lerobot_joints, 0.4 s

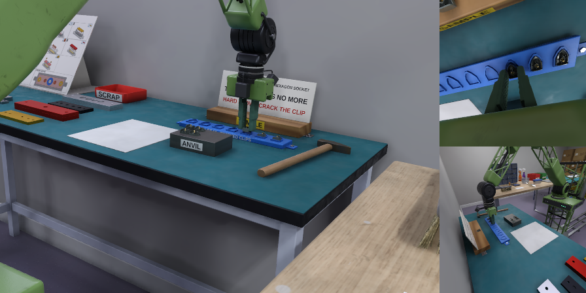R joints 1 47 92 0 42 4, 930 -14 20, 0 0 -100, -9 -100 0, 19. Torso joints 555. Camera -125 -510 338, 84 46 -30, 49 -87 5
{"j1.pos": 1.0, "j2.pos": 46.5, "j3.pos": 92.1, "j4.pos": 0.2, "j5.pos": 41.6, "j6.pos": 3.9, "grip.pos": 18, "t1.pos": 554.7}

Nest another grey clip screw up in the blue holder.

{"j1.pos": 1.4, "j2.pos": 47.0, "j3.pos": 91.6, "j4.pos": 2.5, "j5.pos": 42.6, "j6.pos": 2.3, "grip.pos": 16, "t1.pos": 554.8}
